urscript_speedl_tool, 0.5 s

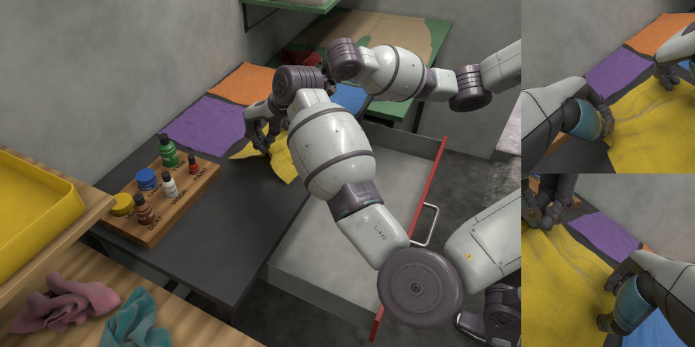R 65 690 937, 0 100 -1, -91 0 42, 48, tips 21 24 153, 30 92 154, 6 92 154. L -30 632 783, 0 100 0, 79 -1 -61, 0, tips 22 -60 151, 30 -73 153, 6 -55 151. Base. Camera 1560, -5 68 73, 100 7 0

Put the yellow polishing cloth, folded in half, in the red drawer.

speedl(in_tool([0.000, 0.000, 0.001, -0.01, 0.00, 0.00]), a=5) # right
rq_move(181) # right
set_thumb([0.000, 0.015, -0.001]) # right
set_index([0.000, -0.015, -0.001]) # right
set_middle([0.000, -0.016, -0.001]) # right
speedl(in_tool([0.000, 0.001, -0.001, 0.00, 0.00, 0.00]), a=5) # left
rq_move(255) # left
set_thumb([0.000, 0.000, 0.000]) # left
set_index([0.000, 0.000, 0.000]) # left
set_middle([0.000, 0.000, 0.000]) # left
set_base([0.000, 0.000, 0.000])
